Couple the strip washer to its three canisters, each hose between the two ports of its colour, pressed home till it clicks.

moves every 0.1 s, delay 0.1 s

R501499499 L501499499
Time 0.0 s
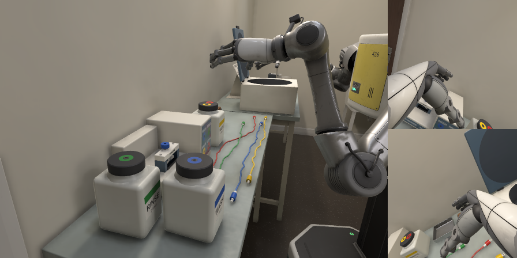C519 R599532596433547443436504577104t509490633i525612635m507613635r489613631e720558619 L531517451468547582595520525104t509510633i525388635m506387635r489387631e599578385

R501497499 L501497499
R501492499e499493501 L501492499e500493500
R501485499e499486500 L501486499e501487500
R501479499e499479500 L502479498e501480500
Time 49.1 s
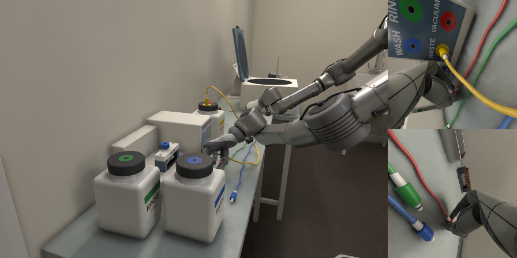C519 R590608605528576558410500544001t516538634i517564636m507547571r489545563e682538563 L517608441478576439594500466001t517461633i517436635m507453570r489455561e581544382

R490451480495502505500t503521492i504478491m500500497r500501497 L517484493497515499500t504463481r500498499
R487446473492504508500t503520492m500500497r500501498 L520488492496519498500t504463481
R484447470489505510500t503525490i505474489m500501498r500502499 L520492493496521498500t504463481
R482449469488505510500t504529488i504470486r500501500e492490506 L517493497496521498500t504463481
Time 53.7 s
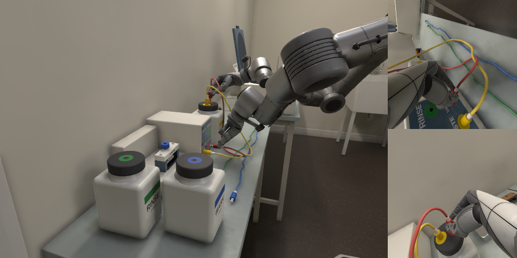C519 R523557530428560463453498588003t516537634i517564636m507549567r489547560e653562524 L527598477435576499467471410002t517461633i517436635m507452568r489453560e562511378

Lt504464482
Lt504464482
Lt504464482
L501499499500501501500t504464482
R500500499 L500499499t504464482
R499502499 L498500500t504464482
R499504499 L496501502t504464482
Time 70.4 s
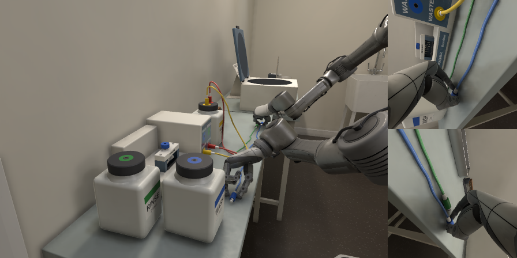C519 R596611583526576560408500540002t516536633i518562633m507547574r489544566e684535565 L532610414477576439594500465007t516465635i516432636m507453580r489457571e585547353

Rt504534484m500500497r500501497 Lt501495500i501509499
Rt503534484m500500497r500501497 Lt501492497i502511496
Rt503534484m500500497 Lt503476490i505526489m500500497r500500497
Rt503534484m500501498r500501498 Lt505463481i508538479
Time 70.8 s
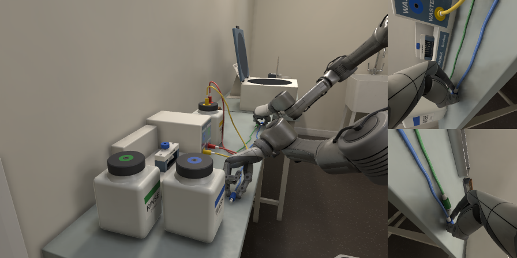C519 R596611583526576560408500540002t516536633i518562633m507547570r489545562e684535565 L532610414477576439594500465004t516464635i517436636m507453580r489457571e585547353

R501499499t503534484m500501498 Lt505459479i508539478m500500496r500500497
Rt503534484i506470484m500502499r500502499 Lt505460479i508540477m500500497r500500497
Rt503534484 Lt505461479m500500497r500500497
Rt502527489i505476489m500501499r500501499 Lt505461480m500500497r500500497
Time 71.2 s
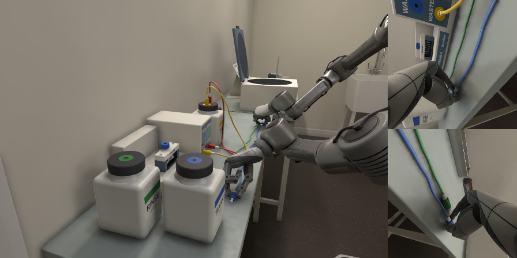C519 R596611583526576559408500540003t516536633i518562633m507548568r489547560e684535565 L532610414477575439594500465002t517462634i517436636m507452575r489457567e585547353

R500498498t501519493i503483493m500501498 L501499499t505462480i508540477m500500497r500499497
R499491496t500512496i502489496r500500499 L501493500t505462480m500500497r500499497
R501484492t500512496 L505485499t504464482i507538479m500500497r500499497
R517480480501499502500t500513496m500499501 L523480490502502503500t503472488i506531486m500500497r500499497e503497481
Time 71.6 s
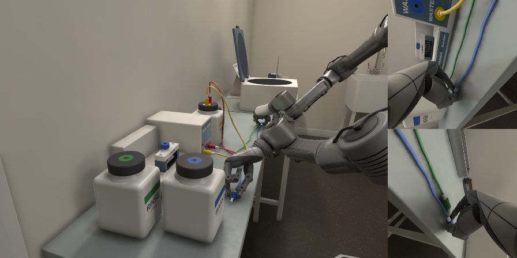C519 R596608581525576559408500540004t516536633i518563633m507550566r489547559e684534566 L533608415477576439594500465002t517462634i517436636m507452571r489455562e585546353

R536481467502499505500t500515496i502486496r500500501e528494504 L543482479504505507500t502479492i504523490m500500497r500499497e512500464
R550487461503498506500t500518495i502484495e536497501 L556489470505506509500t502478492i504524490m500500497r500499498e522503455
R555496460503498507500t501522492i503480492e539501497 L559496465505507509500t503474489i505529487m500499498r500498499e528504454
R552502456503496507500t502526490i505477489e537506492 L555500462506506508500t504470486i504532484e530500453
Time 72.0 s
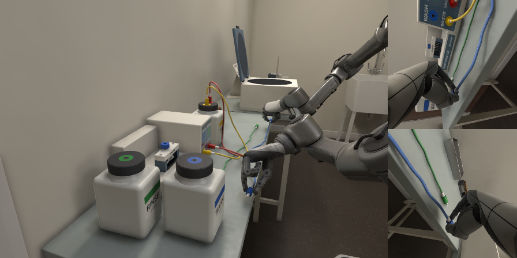C519 R611603569519576562407492537004t516536633i517563634m507549567r489547560e699532567 L550603406466577445591511459002t516462634i520436636m507452568r489454560e593547335

R545502451502495507500t502529488i505473487e532511488 L548500460507506507500t504466484i505536481e530493451
R534501444502492507500t503533485i506470484e524516484 L536497458509505506500t505462481i508539479r500500501e527484450
R524499438502490507500t504536482i507467481e516522481 L525494457510503504500t505461480i508540477e523475450
R513498434502488508500t503536482e508526479 L514491458512502501500t505461480e518466452
